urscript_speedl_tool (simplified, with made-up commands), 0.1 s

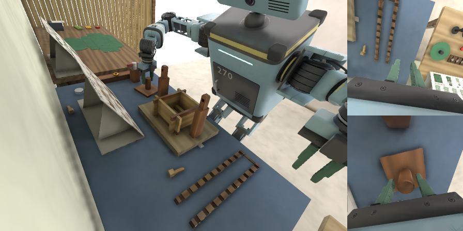R -108 495 896, 1 100 0, 64 -1 77, 54. L 314 270 178, 1 100 -1, 61 -1 -79, 26. Base. Camera 567, 7 65 76, 99 -11 0

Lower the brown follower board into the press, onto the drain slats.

right: speedl(in_tool([0.000, 0.000, 0.003, 0.00, 0.00, 0.00]), a=5)
right: rq_move(222)
left: speedl(in_tool([0.000, 0.000, 0.000, 0.00, 0.00, 0.00]), a=5)
left: rq_move(194)
set_base([0.000, 0.000, 0.00])
